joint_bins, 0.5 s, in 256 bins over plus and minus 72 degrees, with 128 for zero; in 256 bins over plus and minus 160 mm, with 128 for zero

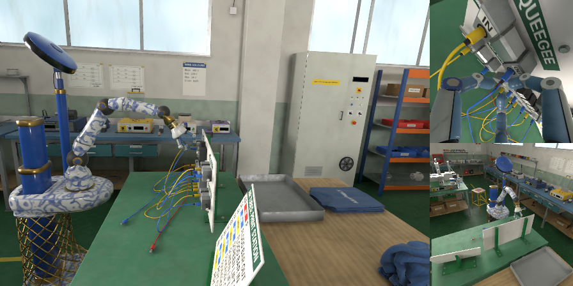R joints -19 23 -30 78 15 44 54, 694 -36 247, 61 -7 -79, 30 -90 31, 27, tips 0 -21 133, 19 11 132, -18 11 133. Torso joints 454. Base. Camera 640 -1497 647, 13 96 -24, 99 -12 4

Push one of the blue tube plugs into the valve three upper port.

123 123 111 136 118 147 168 49 128 128 128 128 128 128 128 128 128 128 128 128 128
